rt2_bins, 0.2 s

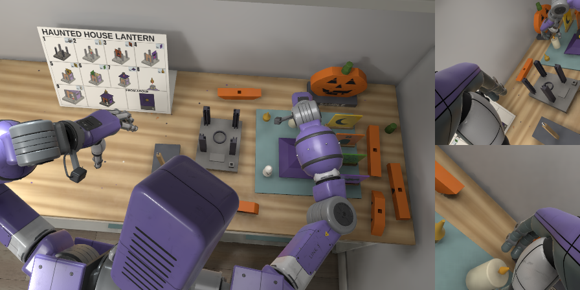R 693 -274 84, 2 -18 -98, 99 14 -1, 52, tips 15 13 124, 24 80 125, 6 80 125, -10 40 66. L 351 180 411, 0 0 -100, -91 42 0, 96, tips 15 12 123, 21 -106 124, 4 -106 125, -13 -107 122. Base. Camera 111 -113 1146, 36 8 -93, 20 -98 0

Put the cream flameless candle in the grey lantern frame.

0 128 128 115 128 128 128 116 128 128 128 128 128 128 128 128 128 128 128 128 128 128 128 128 128 128 0 128 128 128 128 128 128 128 128 128 128 128 128 128 128 128
